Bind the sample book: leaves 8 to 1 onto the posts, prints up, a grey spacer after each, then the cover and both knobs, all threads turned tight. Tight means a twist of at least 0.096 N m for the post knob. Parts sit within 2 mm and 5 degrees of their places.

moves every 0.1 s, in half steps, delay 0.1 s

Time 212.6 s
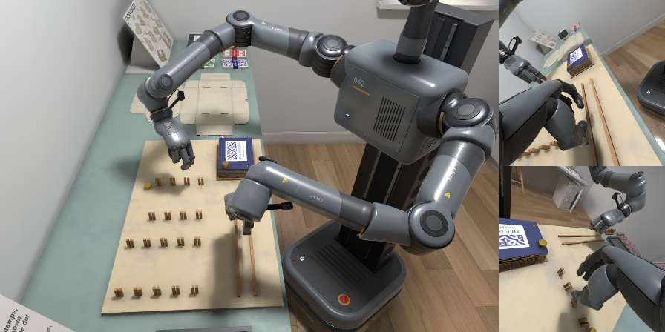C541 R445682454502600501557499418031t517523623i526571625m506570625r487540566e493610525 L501688402501600500527500404012t517474607i526433609m506456574r487460567e591644362

R397502471499522504500
R413510475499522504500
R448528485502520502500
R477546494502518502500
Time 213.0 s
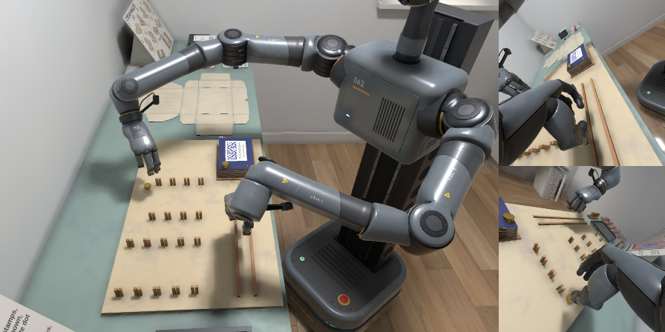C541 R428683450501600500545499411031t517523623i526571625m506570624r487540566e490617506 L501688402501600500527500404012t517474607i526433609m506456574r487460567e591644362

R492552499500512502500
R498548502500506502500
R500530500 L500500500
R498512500
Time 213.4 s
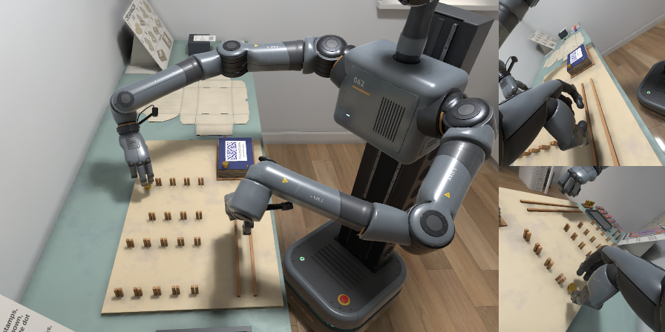C541 R426694449501600501539500408031t517523623i526571625m506570624r487540566e490622505 L501688402501600500527500404012t517474607i526433609m506456574r487460567e591644362

hold
hold
hold
hold
hold
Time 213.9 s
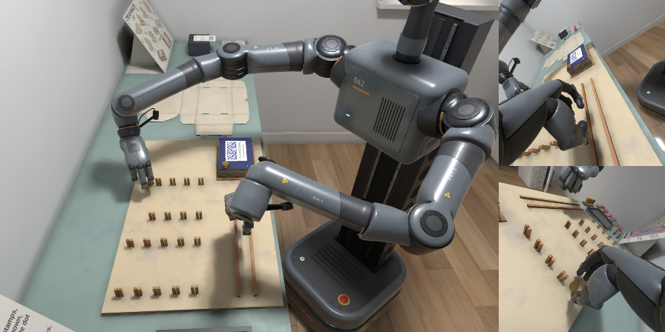C541 R426695449500600501539500408031t517523623i526571625m506570624r487540566e490622504 L501688402501600500527500404012t517474607i526433609m506456574r487460567e591644362

R502498500
hold
R500498500
hold
hold
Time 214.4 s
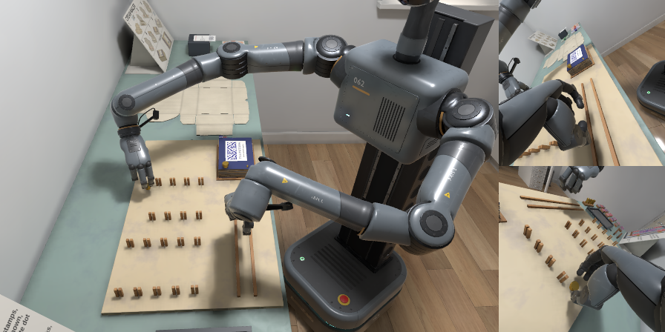C541 R426694449500600501539500408031t517523623i526571625m506570624r487540566e490622505 L501688402501600500527500404012t517474607i526433609m506456574r487460567e591644362

hold
R500504500
R500510500
R502522500
R502530498t500503500i500496500m500497500
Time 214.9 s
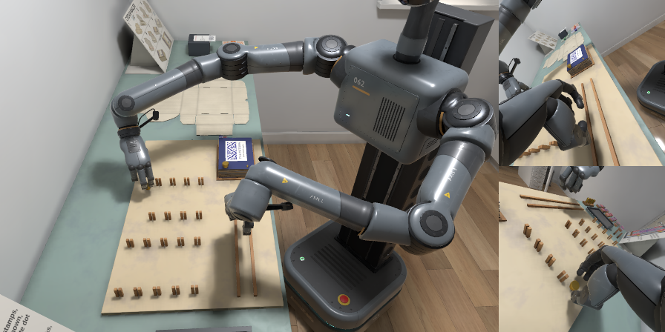C541 R426696449500600501539501408031t517523623i526571625m506570624r487540566e490624504 L501688402501600500527500404012t517474607i526433609m506456574r487460567e591644362

R500524498t500508500i499491500m500492500
R498514500t500507500i499493500m500494500
R500506500t500507499i500497499m500497499r500500499
Rt501514496i499493497m500494497r500500497
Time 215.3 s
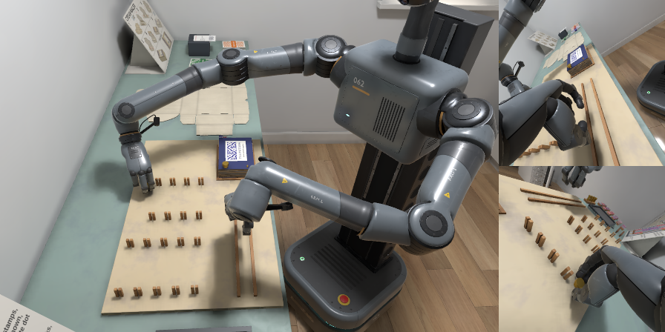C541 R426700449501600501539500408018t517530623i525563625m506564625r487540566e490626501 L501688402501600500527500404012t517474607i526433609m506456574r487460567e591644362

Rt502522493i499489496m500490496
Rt502517494m500492497r500500497
Rt502512497i499491498m500495499r500500497
Rm500496499r500500497
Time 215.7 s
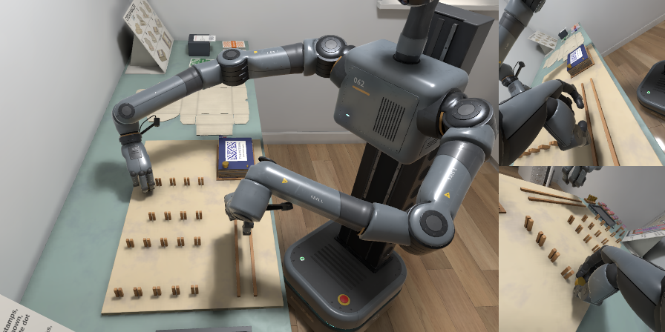C541 R426701449500600501539500408012t517534622i525563624m506561623r487540563e490626501 L501688402501600500527500404012t517474607i526433609m506456574r487460567e591644362

Rr500500497
Rt502512496r500500497
R500492500
R500478500
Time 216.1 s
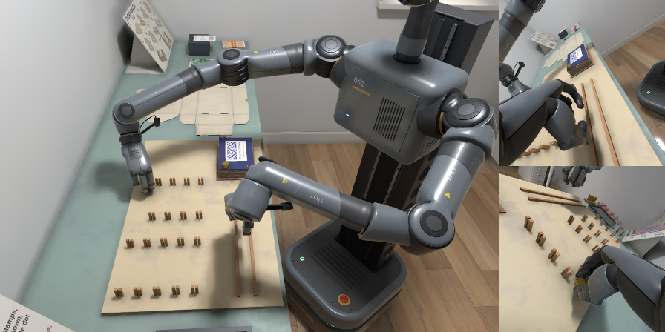C541 R426700449500600501539500408012t517533623i525563625m506561623r487540559e490626502 L501688402501600500527500404012t517474607i526433609m506456574r487460567e591644362

R502452500r500501499
R504432501500498500500
R517434505498492500500
R537450508498484498500r500501499
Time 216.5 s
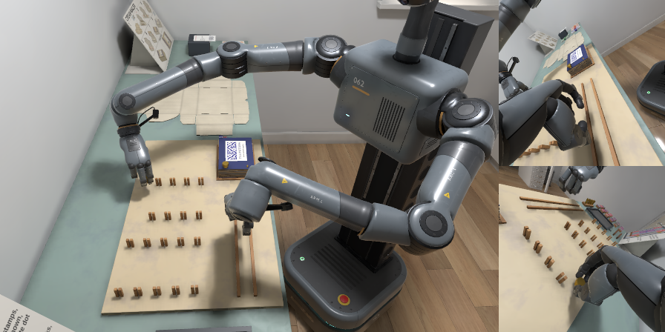C541 R428688449500600500541500409012t517533623i525563625m506561623r487541558e490619509 L501688402501600500527500404012t517474607i526433609m506456574r487460567e591644362

R559472514500474498500t502513496m500495498e505468556 Le500500500
R578488519500466500500t502515494i499489496m500494497r500501499e508470560
R588498521500464500500t502517494i499488496m500493497r500501499
R590502521500462498500t502518493
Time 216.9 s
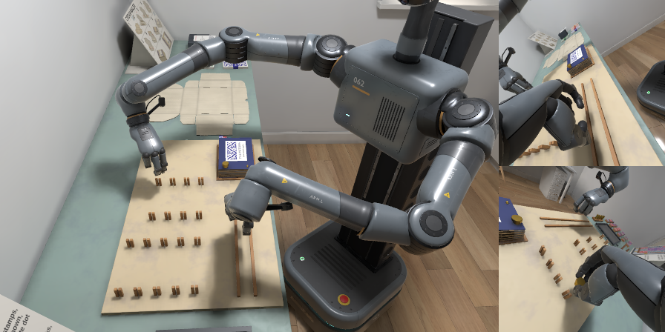C541 R441684453500600500558500418012t517534623i525563625m506561623r487542557e492613522 L501688402501600500527500404012t517474607i526433609m506456574r487460567e591644363

R588500519500462498500m500493497
R588500519500462498500
R590500521500462498500e515482535
R590500521500462498500e514480529
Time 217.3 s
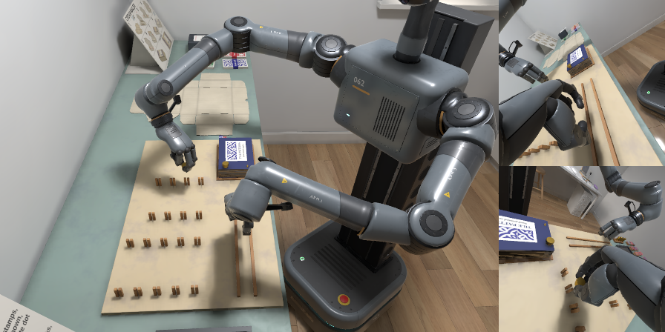C541 R460684457500600501579500438011t517534622i525563625m506561623r486543556e495610532 L501689402501600500527500404012t517474607i526433609m506456574r487460567e591644363

R588500519500462498500
R588500519500462498500
R588502521500462498500
R588502521500462498500
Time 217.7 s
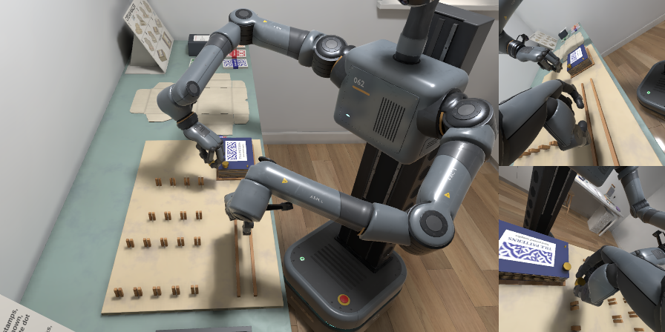C541 R479684461500600501593500463011t517534622i525563625m506561623r486543556e498607538 L501688402501600500527500404012t517474607i526433609m506456574r487460567e591644362

R588500519500462498500
R584500518500462500500
R568506515500462500500
R549510512500464498500t503515495i499489496m500494497
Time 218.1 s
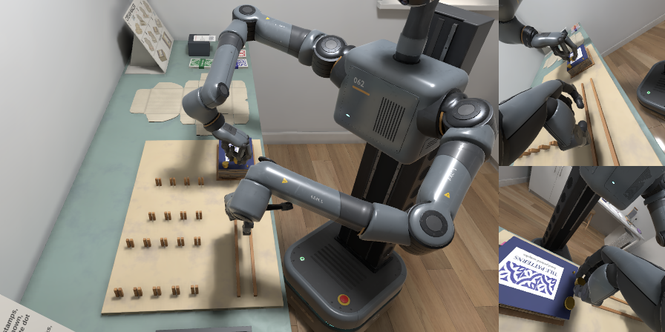C541 R498684465500600500600500491011t517534622i525563625m506561623r486543556e500606541 L501688402501600500527500404012t517474607i526433609m506456574r487460567e591644362

R525510506500474498500t502512496i499490497m500495498e494500489
R508506501500480498500t502511497i499491497m500496499
R500502498500456500500
R500500498500428500500
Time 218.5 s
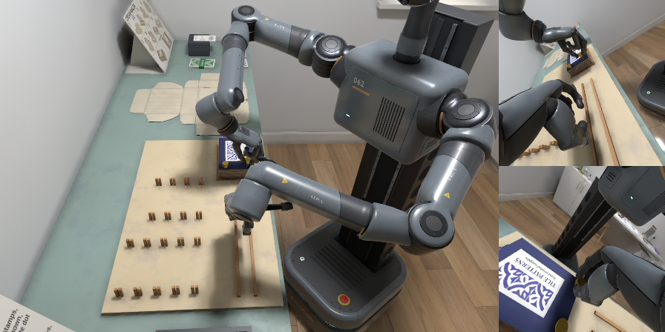C541 R503686466500600500598500521012t517533623i525562624m506561623r486543556e497607537 L501688402501600500527500404012t517474607i526433609m506456574r487460567e591644362

R500500498502416500500t502513496m500496498
R500500498502412500500t502516495i499490497m500495498e480508450
R500498498500412500500t502518493i499489496m500494497
R500498498500412502500t503519493i499488496m500493497
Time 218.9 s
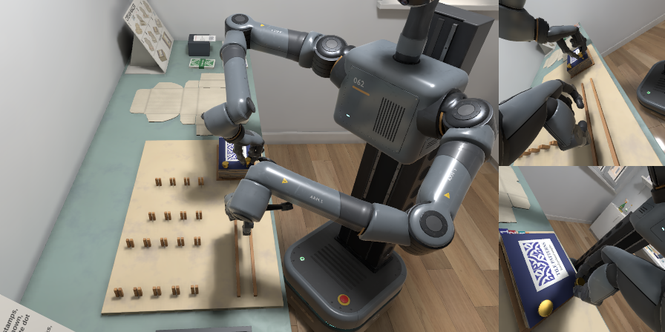C541 R502686466501600501565499576011t517533623i525562624m506560623r486543556e493610526 L501689402501600500527500404012t517474607i526433609m506456574r487460567e591644362

R502500498500412502500t503520493i499486496m500491497
R502500500500412500500e494500475
R500500500500412500500e497474479
R502500498500416502500e500462478
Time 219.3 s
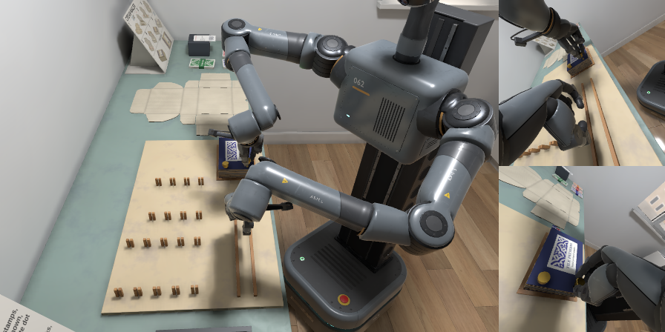C541 R503686466501600501512499599011t517533623i525562625m506560624r486543556e492608521 L501688402501600500527500404012t517474607i526433609m506456574r487460567e591644362

R502498498500438502500t502518494i499488496m500493497e502468488
R502498500500464500500t502517495i499489496m500494497e503474492
R500500502500484500500t502516495
Rt502513496i499491497m500496498
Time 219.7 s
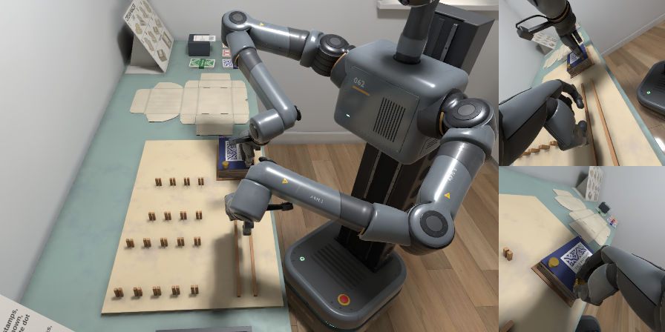C541 R503686466500600501472499596011t517533623i525562625m506560624r486543556e492603519 L501688402501600500527500404012t517474607i526433609m506456574r487460567e591644362

Rt501510497i499493498m500498499
hold
hold
R502500500
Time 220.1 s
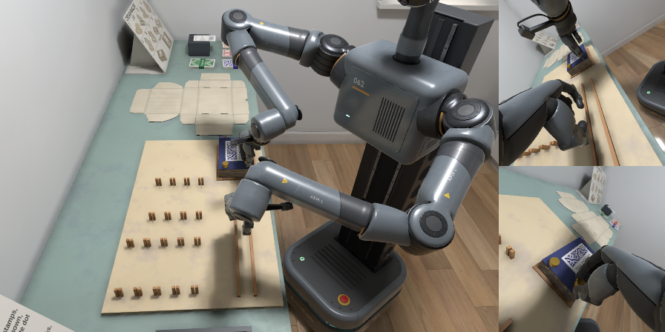C541 R503686466500600501472499596012t517533623i525562625m506560624r486543556e492603519 L501688402501600500527500404012t517474607i526433609m506456574r487460567e591644362

R504502501
R502506498
R500508498
R500510500
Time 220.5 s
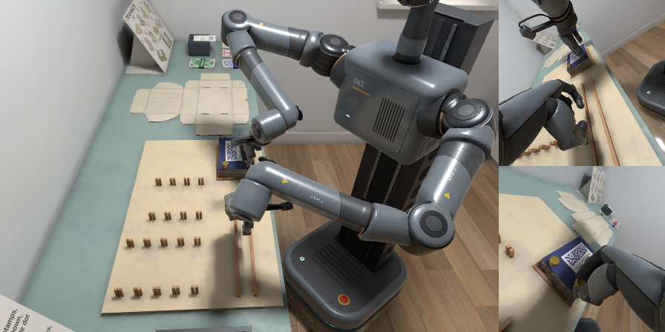C541 R503687465500600501472499596012t517533623i525562625m506560624r486543556e492604519 L501688402501600500527500404012t517474607i526433609m506456574r487460567e591644362

R502510500
R502508500500500502500
R500506502500504502500
R500504502500516500500t502511497i499492497m500496498
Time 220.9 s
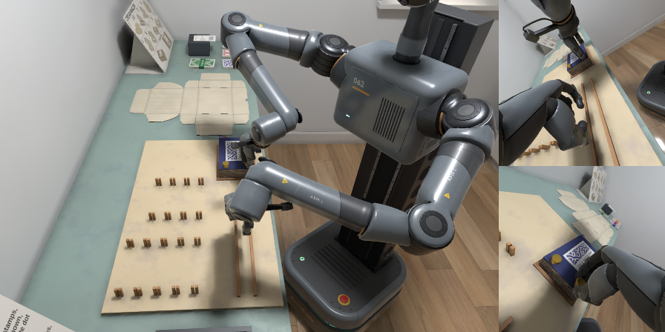C541 R503689465499600501472499596012t517532623i525562625m506560623r486543556e492605518 L501688402501600500527500404012t517474607i526433609m506456574r487460567e591644362

R500502500500536498500t502514496i499491497m500495498
R500502500500568498500t503516495i499490497
R498502500500594500500t503518494i499489496m500494498e501496506
R500502500500606500500
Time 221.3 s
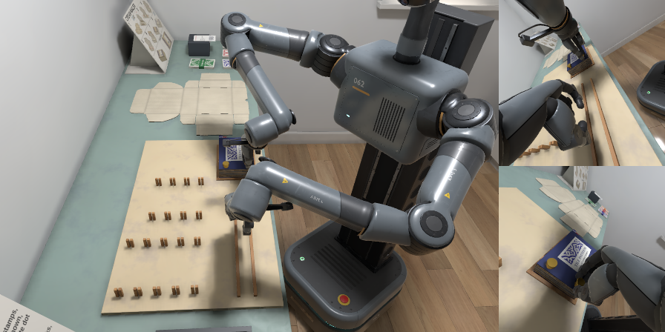C541 R503689465499600501519499598012t517533623i525562625m506560623r486543556e492605518 L501688402501600500527500404012t517474607i526433609m506456574r487460567e591644362

R500502500500610500500
R500502500498610498500
R500502500498610498500e516492551
R500502500500610500500
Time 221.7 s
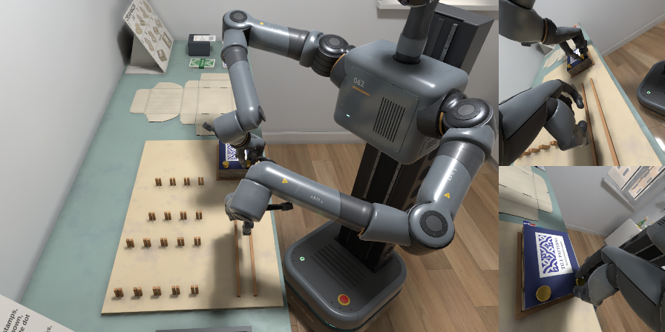C541 R503689466500600501585500553011t517533623i525562624m506559623r486543556e494604527 L501688402501600500527500404012t517474607i526433609m506456574r487460567e591644362

R500502500500610500500
R500502502498610500500
R500502502498610500500
R500502502498608500500
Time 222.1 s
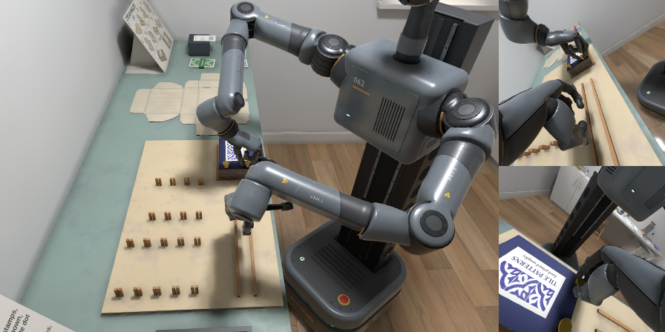C541 R503689466500600501599501483011t517533623i525562624m506559623r486543556e502601543 L501688402501600500527500404012t517474607i526433609m506456574r487460567e591644363

R498502502498608500500
R498502502500610500500
R498500502500602500500
R498500500498564500500
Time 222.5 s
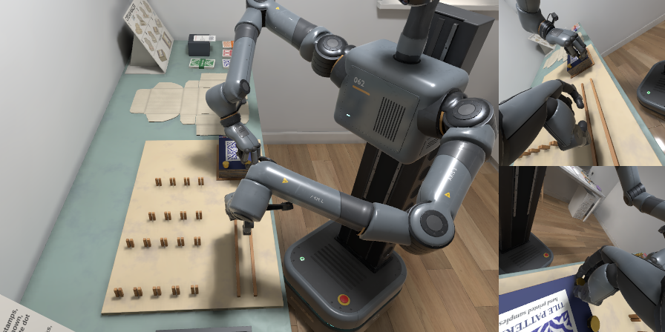C541 R503689466500600502556502417011t517533623i525562624m506559623r486543556e515597557 L501688402501600500527500404012t517474607i526433609m506456574r487460567e591644362

R498500500
R498500500498504500500t502514496i499490497m500496498
Rt502512496i499491497
Rt502514495i499490497
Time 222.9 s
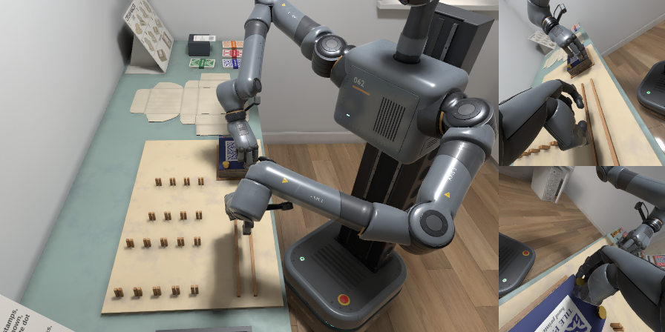C541 R503689466500600501540500408012t517533623i525562625m506559623r486543556e517596559 L501688402501600500527500404012t517474607i526433609m506456574r487460567e591644362

Rt501512497i499492498
R500500500500506500500t500504499i500497499m500499499
R502500502500508500500t500499500i500501500m500501500
R502500502500494500500t500499500m500501500
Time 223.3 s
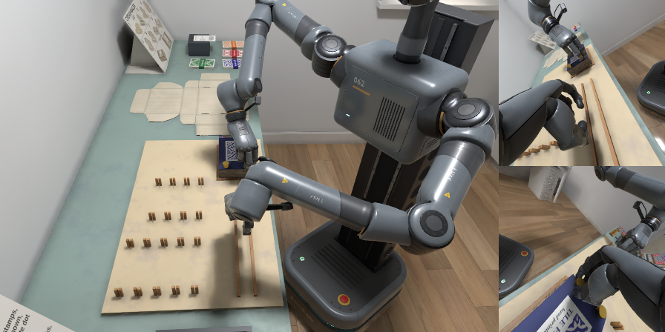C541 R503689467500600500537500407015t517531623i525564625m506561623r486543556e518596559 L501688402501600500527500404012t517474607i526433609m506456574r487460567e591644362

R500500502500472500500t500498500i500502500m500501500
R500502500500436500500t500498500i500502500m500502500
R500500500500406500500t500496500i500504500m500504500e438514443
R500500498500394500500
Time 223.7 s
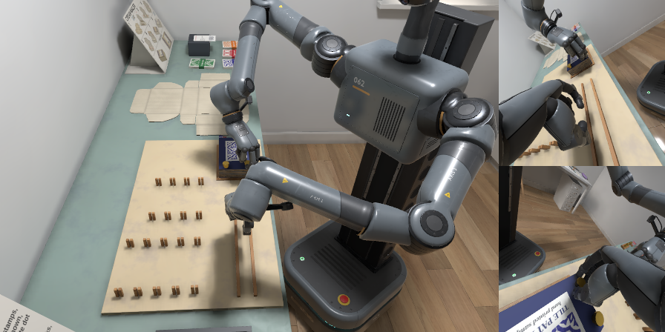C541 R503689467500600500573500432019t517529623i525566625m506564624r486543556e510598552 L501688402501600500527500404012t517474607i526433609m506456574r487460567e591644362

R498498498502392500500i500501500
R500498498502392500500r500499503
R498498498502392500500t500499500m500501501r500498506e452516421
R498500498502392500500r500497507
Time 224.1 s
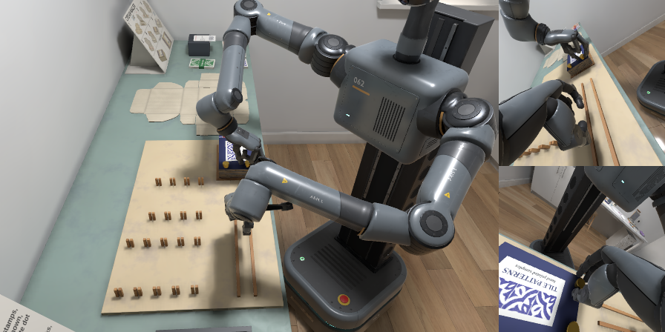C541 R503689466500600500599499517023t517527623i525567625m506566624r487541560e498602536 L501688402501600500527500404012t517474607i526433609m506456574r487460567e591644362

R499500496502392500500m500501501r500499506
R501500496500392502500m500501500r500500504e476510435
R500500498500392502500r500500503
R500500500502392502500r500500502
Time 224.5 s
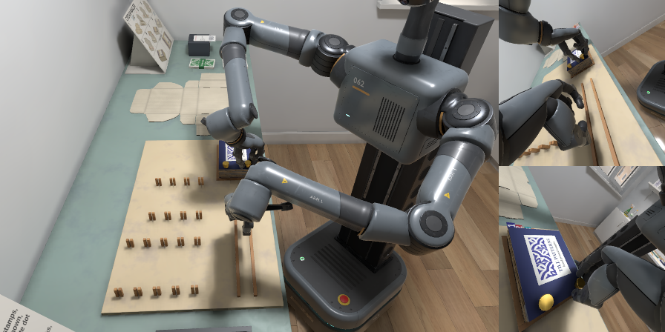C541 R503689466501600501555499584024t517526623i525567625m506567624r487540566e493604523 L501688402501600500527500404012t517474607i526433609m506456574r487460567e591644362

R500500498500392502500e492502462
R502502498500392502500
R502502498500398502500t500502500i500496500m500498500
R502500498500428502500t500504500i499494500m500495500
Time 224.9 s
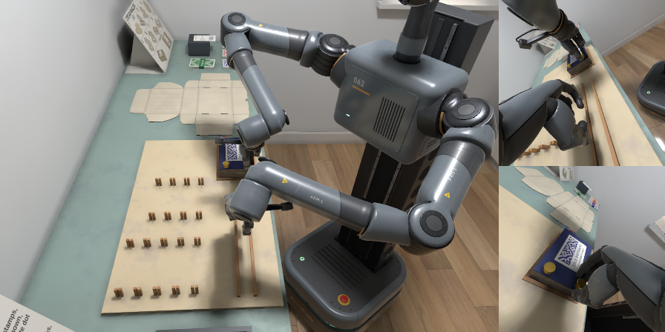C541 R503689465500600501488499599023t517527623i525567625m506567624r487540567e491605518 L501688402501600500527500404012t517474607i526433609m506456574r487460567e591644362

R502500500500466502500t500504500
R500500500500494502500t500504500m500495500
R500500500498518500500t500499500i500498499m500501500
R500500500498556500500t500503499i500496499m500499499r500500499e501494496
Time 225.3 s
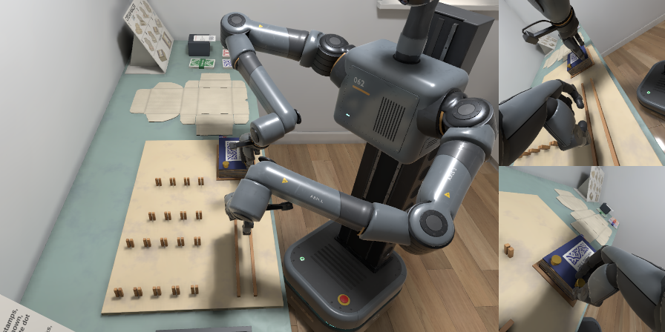C541 R503689466500600501485499599016t517530623i525562625m506563624r487540567e492605518 L501688402501600500527500404012t517474607i526433609m506456574r487460567e591644362

R498500500500590502500t501507498i500494498m500497498r500500497
R500500500500606500500
R502500502500608500500t501507498m500496499r500500497
R502500500500608500500t501508498i500494499m500496499r500500497e510494536
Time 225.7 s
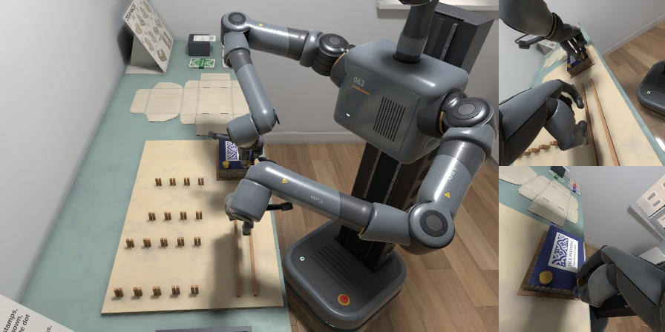C541 R503689466499600501559499580013t517532623i525561624m506562624r487540563e492605521 L501689402501600500527500404012t517474607i526433609m506456574r487460567e591644363

R500500500498608498500t501510497i499494498m500496498r500500497
R500498500498608498500t501511497i499493498m500495498r500500497
R502500500500606500500r500500497e526486563
R502500502500606500500
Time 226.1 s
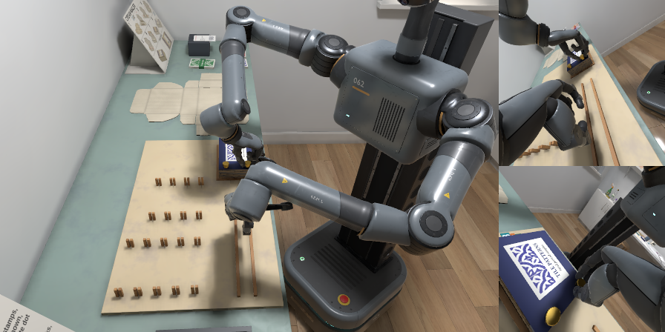C541 R503689466500600501598500521012t516532623i525560625m506561624r487540560e497603533 L501688402501600500527500404012t517474607i526433609m506456574r487460567e591644362

R500500502500606500500r500501498
R500500502500608500500
R500500502498608500500
R500502502498608502500t502509498r500501499
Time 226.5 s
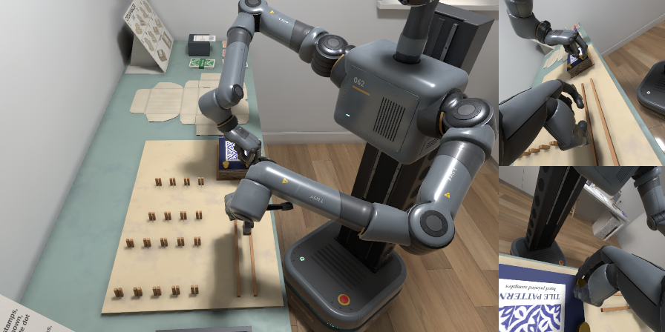C541 R503689467501600501575500434012t516533623i525561625m506562624r487541558e507599550 L501688402501600500527500404012t517474607i526433609m506456574r487460567e591644362

R500502502500600502500t502507498i500495498m500497499
R498500502500568500500t500502499i500498499m500499499
R498502502500532500500t500499500i500501500m500501500r500499501
R498502500500504502500t500498500i500501500
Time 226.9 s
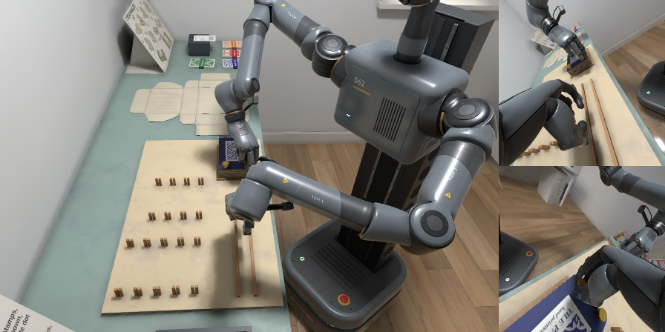C541 R503689467501600501541500409014t516532623i525562625m506563624r487542557e517596558 L501688402501600500527500404012t517474607i526433609m506456574r487460567e591644362

R498500500500482502500t500498500i500501500m500501500
R498500502500444500500t500497500i500502500m500502500
R500500500500408500500i500502500m500503500e442514448
R500500498500392500500i500502500m500503500
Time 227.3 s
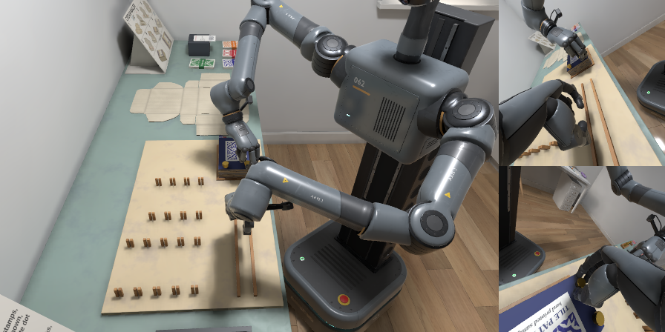C541 R503689467500600500572500431020t516529623i525565625m506565624r487541558e510598553 L501688402501600500527500404012t517474607i526433609m506456574r487460567e591644362

R500500498500390500500i500503500m500501500r500500501
R500500498502390498500t500499500m500501500r500499505e442518420
R500500498502390500500t501498501r500499506
R500500498502390500500r500500506
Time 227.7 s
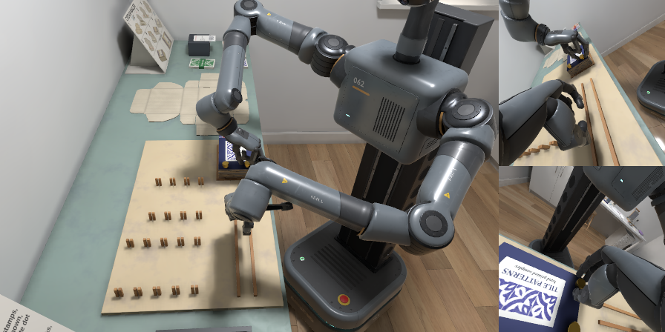C541 R503689466500600500600500506023t516527623i525567625m506567624r487540562e498602536 L501688402501600500527500404012t517474607i526433609m506456574r487460567e591644362

R500500498502390500500e467512428
R500500498502388502500r500500502
R500498498502388502500
R502500498502390500500r500500501e487504455
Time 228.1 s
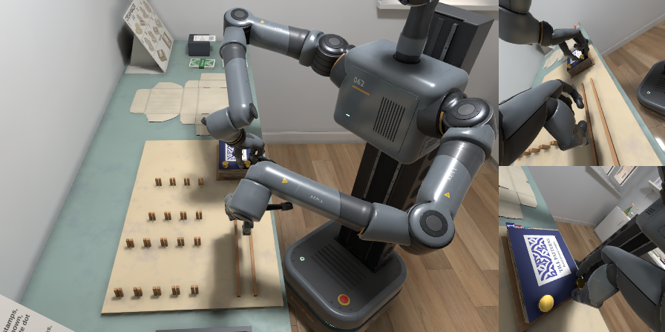C541 R503689466500600501563500577025t517526624i525567625m506567624r487540566e493605523 L501688402501600500527500404012t517474607i526433609m506456574r487460567e591644362

R502500500502390500500
R500500500500390502500
R502500500500396502500t500503500i500496500m500498501e500498490
R504500499502428502500t500505500i499494500m500496501
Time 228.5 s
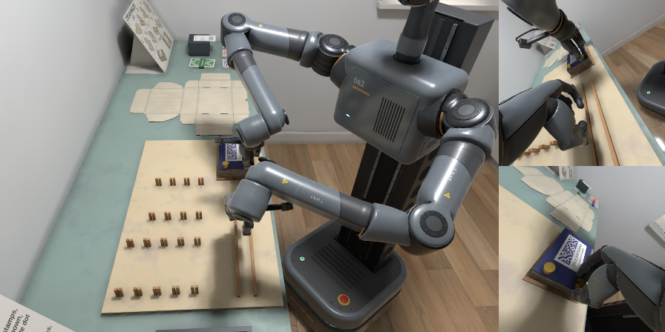C541 R503689466500600501482499598022t517528624i525565625m506566625r487540566e492605518 L501689402501600500527500404012t517474607i526433609m506456574r487460567e591644362

R502500498502464502500t500505500i499494500m500495500
R500500500500492500500t500501500i500498500m500499500
R500500500500516500500t500505499i500497499m500498499r500500499
R500500500500556500500t501507498i500496499m500498499r500500497
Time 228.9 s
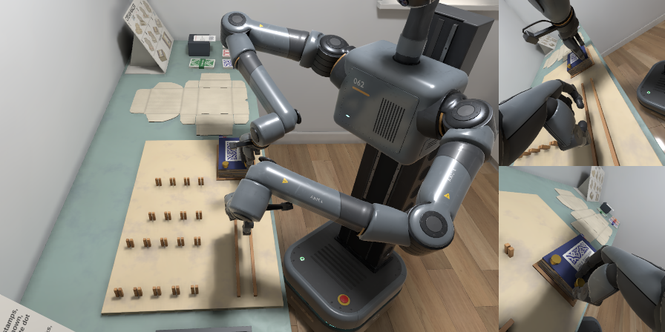C541 R503689465499600501479499598016t517530624i525562625m506563625r487540566e492605518 L501688402501600500527500404012t517474607i526433609m506456574r487460567e591644362

R498500500500590500500
R498500502500606500500t501508498i500495498m500497499r500500497e502498512
R499500504500608500500i500494498m500497499r500500497 L500500500
R499500504500608500500t502509498m500496499r500500497
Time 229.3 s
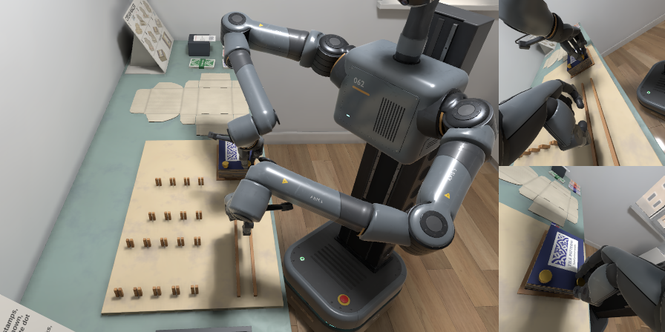C541 R503689466499600501551499586013t516532623i525562625m506561624r487540562e492605521 L501688402501600500527500404012t517474607i526433609m506456574r487460567e591643363

R500500502500608500500i499494499r500500497e515492547
R502500502500608500500t503511497r500500497
R502500502498610500500t502510497
R501500504498610500500t502509498i500495498m500498499r500501498
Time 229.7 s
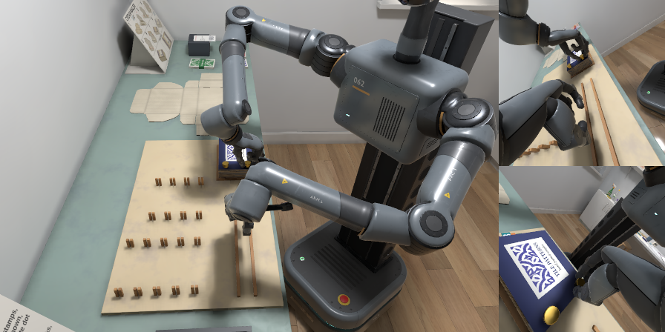C541 R503689466500600501598500521013t516532623i525562625m506561624r487540559e496603533 L501689402501600500527500404012t517474607i526433609m506456574r487460567e591644362

R501500504498608500500t502507498
R502500502498608500500t502506498i500496498m500499499r500501499
R502500502498606500500i500496499r500501499
R501502504500608500500t502507498m500498499
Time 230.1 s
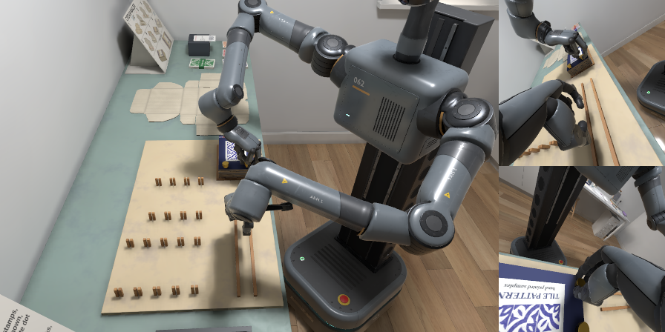C541 R503689466500600501576501435013t516532623i525562625m506562624r487542557e507599550 L501688402501600500527500404012t517474607i526433609m506456574r487460567e591644362

R501502504500602500500
R502500502498570502500t500502500i500498500m500499500
R502500502498534502500t500499500i500500499m500500499r500499501
Rt500498500i500501499m500501500
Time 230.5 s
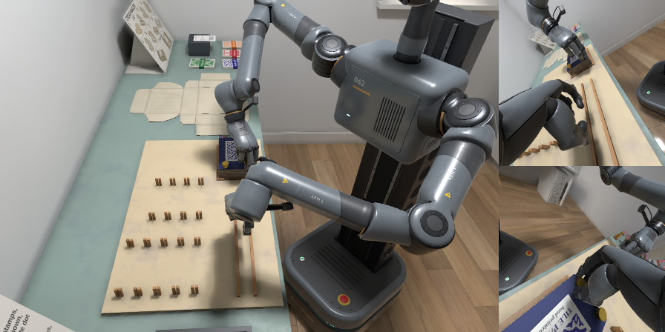C541 R503689467500600501540500408015t516531623i525563625m506563624r487542557e517596558 L501688402501600500527500404012t517474607i526433609m506456574r487460567e591644363

R500502500500502500500t500497500i500502500m500501500
Rt500497500i500502500m500502500
Rt500497500i500503500m500503500
Ri500502500
